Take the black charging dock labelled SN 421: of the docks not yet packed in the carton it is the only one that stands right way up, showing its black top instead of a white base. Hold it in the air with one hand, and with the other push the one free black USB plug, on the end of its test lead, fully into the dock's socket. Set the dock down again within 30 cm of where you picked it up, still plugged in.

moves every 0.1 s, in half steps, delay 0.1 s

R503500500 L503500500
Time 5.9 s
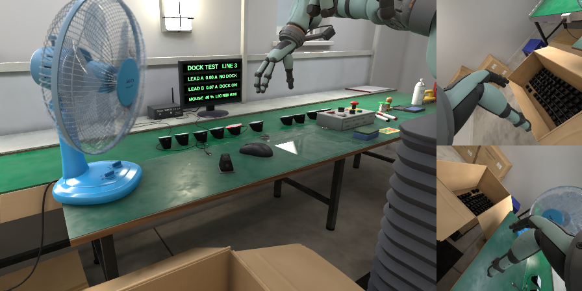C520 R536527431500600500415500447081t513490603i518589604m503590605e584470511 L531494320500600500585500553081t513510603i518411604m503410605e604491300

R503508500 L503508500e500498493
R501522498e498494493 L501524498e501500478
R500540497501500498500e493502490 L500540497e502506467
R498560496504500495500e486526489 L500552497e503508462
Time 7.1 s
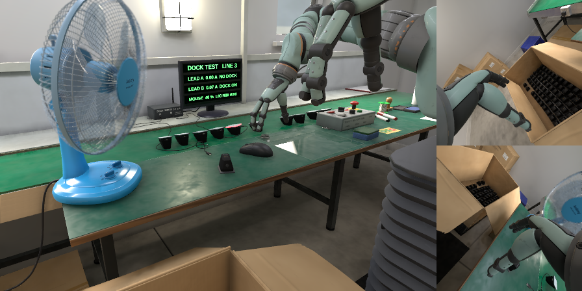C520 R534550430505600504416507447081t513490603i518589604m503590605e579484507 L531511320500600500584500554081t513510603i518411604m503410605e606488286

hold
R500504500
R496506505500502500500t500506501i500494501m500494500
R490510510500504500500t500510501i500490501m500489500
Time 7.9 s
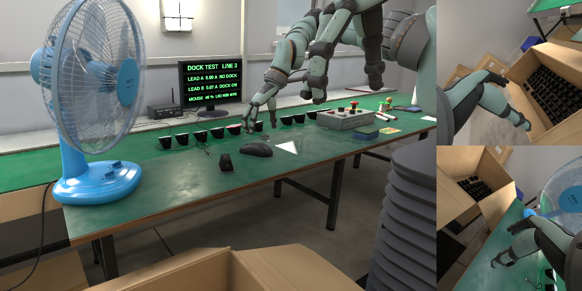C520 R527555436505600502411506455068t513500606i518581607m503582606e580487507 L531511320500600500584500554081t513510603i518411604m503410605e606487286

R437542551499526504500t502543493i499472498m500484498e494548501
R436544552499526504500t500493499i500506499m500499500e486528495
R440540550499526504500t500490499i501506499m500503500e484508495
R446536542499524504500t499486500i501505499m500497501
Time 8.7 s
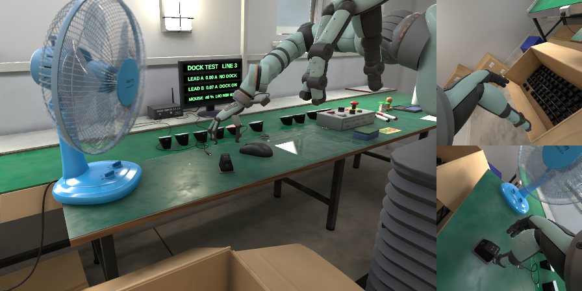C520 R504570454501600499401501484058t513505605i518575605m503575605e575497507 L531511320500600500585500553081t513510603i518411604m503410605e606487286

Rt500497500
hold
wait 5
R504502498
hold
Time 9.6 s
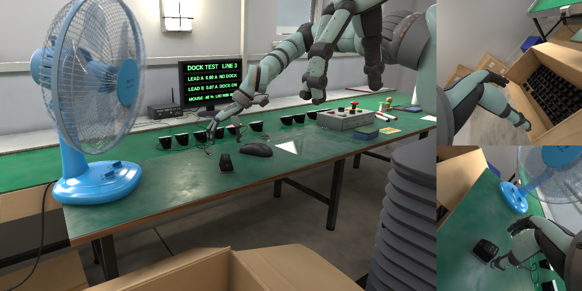C520 R504570454501600500401501485066t513500605i518578605m503578605e575497507 L531511320500600500584500554081t513510603i518411604m503410605e606487286

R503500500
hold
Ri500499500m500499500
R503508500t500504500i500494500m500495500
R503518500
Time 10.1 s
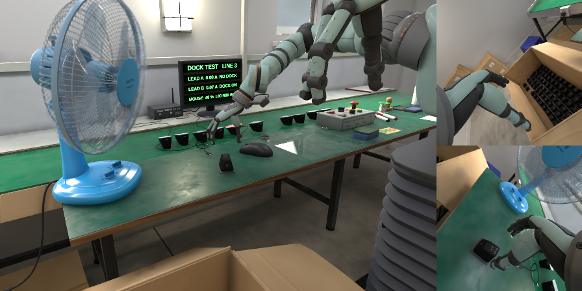C520 R504570454501600500401501485066t513500605i518578605m503578605e575497507 L531511320500600500584500554081t513510603i518411604m503410605e606487286

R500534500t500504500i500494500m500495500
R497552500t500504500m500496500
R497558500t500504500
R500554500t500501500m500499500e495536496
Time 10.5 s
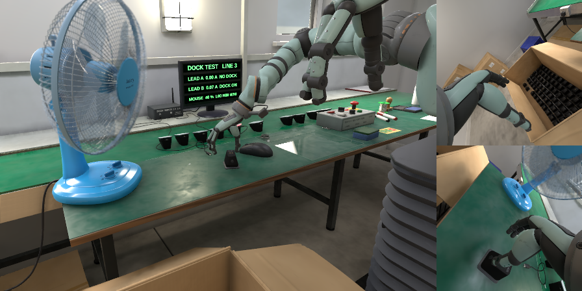C520 R503579454501600500401501485054t513505605i518571605m503572605e573501506 L531511320500600500584500554081t513510603i518411604m503410605e606487286

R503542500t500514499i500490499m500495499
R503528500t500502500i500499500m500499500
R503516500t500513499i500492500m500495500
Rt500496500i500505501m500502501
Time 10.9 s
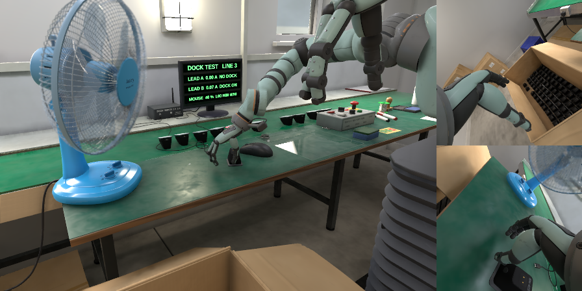C520 R503587454501600500401501485043t513512605i518567605m503569605e572509505 L531511320500600500584500554081t513510603i518411604m503410605e606487286

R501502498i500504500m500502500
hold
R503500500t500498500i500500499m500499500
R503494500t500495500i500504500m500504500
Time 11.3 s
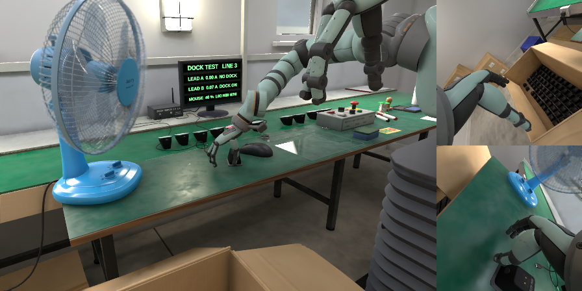C520 R503588454501600500401501485048t513509604i518570605m503570605e572510505 L531511320500600500584500554081t513510603i518411604m503410605e606488286

R502486501t500493500i500507500m500506500
R502470501t500493500
R503456500m500504500
R508454509
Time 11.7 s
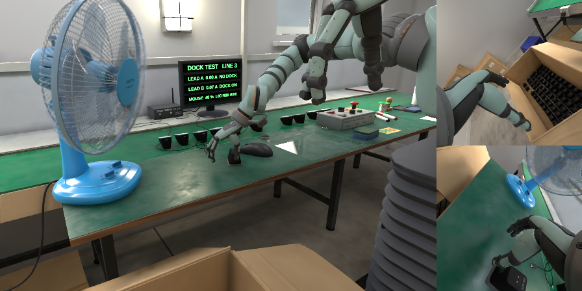C520 R503583454500600500401500485060t513503605i518576605m503575605e572506505 L531511320500600500584500554081t513510603i518411604m503410605e606488286

R517462528500502500500
R525476544500504500500
R532490554500506500500
R527498548
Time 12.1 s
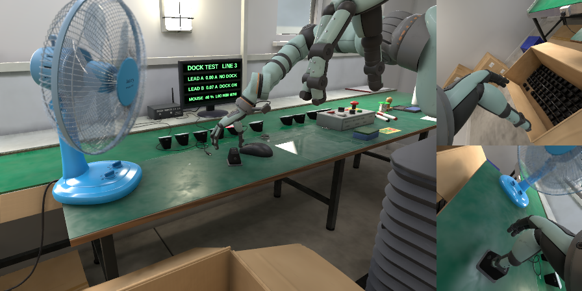C520 R507575461501600500401501487062t513502605i518577605m503577605e578498508 L531511320500600500584500554081t513510603i518411604m503410605e606488286

R517500530500502500500
R511502516
R505502506
hold
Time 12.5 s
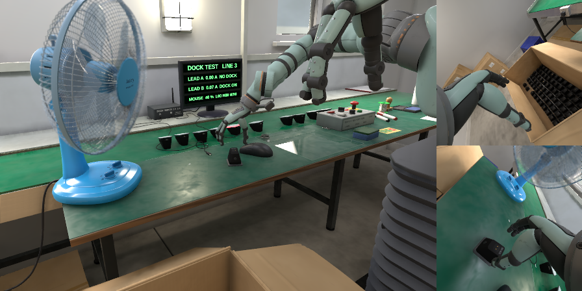C520 R510575467501600499401501489062t513502605i518577605m503577605e586498511 L531511320500600500584500554081t513510603i518411604m503410605e606488286

hold
hold
R503514500t500503500i500496500m500497500
R502528501500502500500t500505500i500494500m500495500
R502540501t500505500m500495500
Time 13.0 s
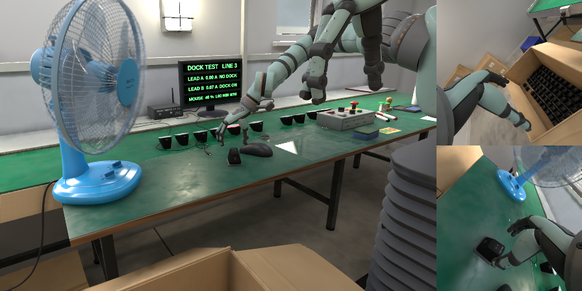C520 R511576467501600500401501489061t513502605i518576605m503576605e586499511 L531511320500600500584500553081t513510603i518411604m503410605e606488286

R502550501t500506500i500496500m500498500
R502542501t501523497i500485499m500492499
R503528500t500505500i500496500m500498500
R503516500t500496500i500503500
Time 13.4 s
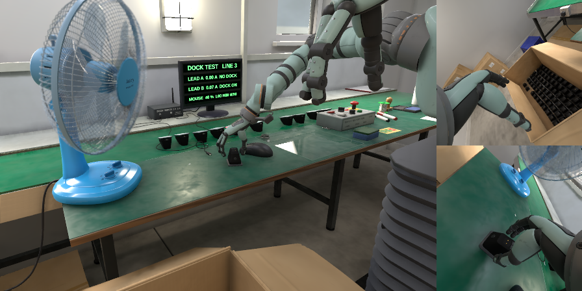C520 R510586468501600499401501490045t513512604i518568605m503571605e584506510 L531511320500600500584500554081t513510603i518411604m503410605e606488286

Rt499489500i500508500m500503500
Rt500492500i500505500
Rt500497500m500501500
Rt500504500i500496500m500497500
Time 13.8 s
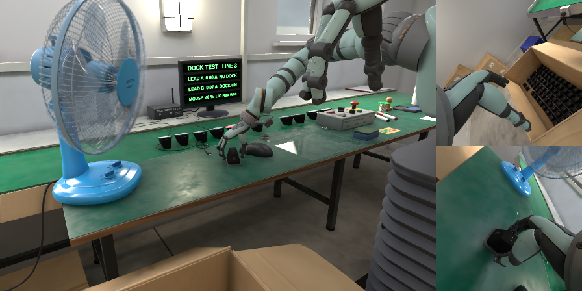C520 R510588468501600500401501490050t513508604i518570605m503571605e584508510 L531511320500600500584500554081t513510603i518411604m503410605e606488286

Rt500506500i500494500m500495500
Rt500506500
Rt500505500i500495500m500495500
Rt500504500i500495500m500495500
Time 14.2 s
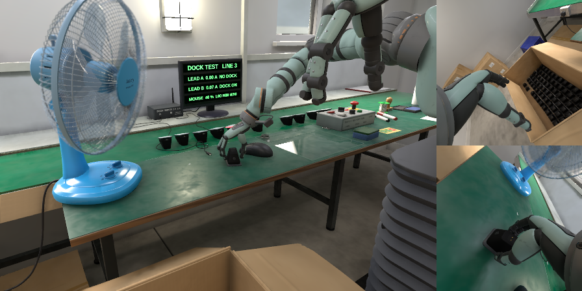C520 R510588467501600500401501490040t513513604i518565605m503566605e584508510 L531511320500600500584500554081t513510603i518411604m503410605e606488286

Rt500504500m500495500
Ri500495500m500495500
Rt500501500i500499500m500501500
Rt501512498i500493499m500497499
Rt502524494i499487497m500494498
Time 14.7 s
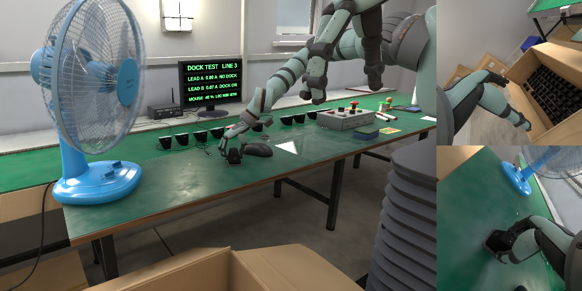C520 R510588467501600499401501490035t513514605i518562605m503562605e584508510 L531511320500600500584500554081t513510603i518411604m503410605e606488286

Rt503531490i499481494m500490497
hold
Rt503530490i500479494m501488497
hold
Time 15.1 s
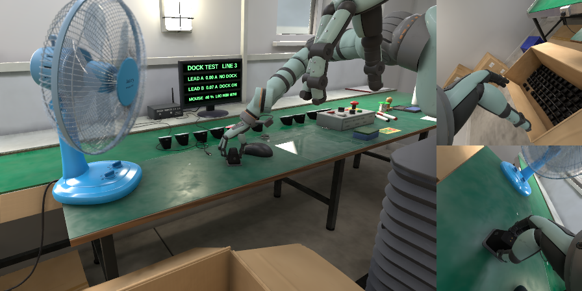C520 R510588467501600499401501490031t513518604i517561605m503562605e584508510 L531511320500600500584500554081t513510603i518411604m503410605e606488286

hold
R503498500t502530489 L502506507504498498500t500498501i500502501m500503500
R503492500 L502510517510496497500t500492501i500508501m500508500
R502484501 L501516528517492498500t500489501i500511501m500512500
